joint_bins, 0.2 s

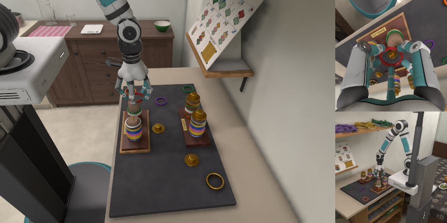R joints -6 19 134 -1 27 -2, 427 35 1001, 0 -1 -100, 99 16 0, 55, tips 0 -35 147, 34 -11 147, 21 29 147, -21 28 147, -34 -12 147. Torso joints 807. Base. Camera 473 -573 1464, 10 73 -67, 99 -11 3

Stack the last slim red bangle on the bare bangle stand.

120 128 132 128 125 136 65 128 128 128 128 128 128 129 127 127 128 128 128 128 128 128 128 128 128 128
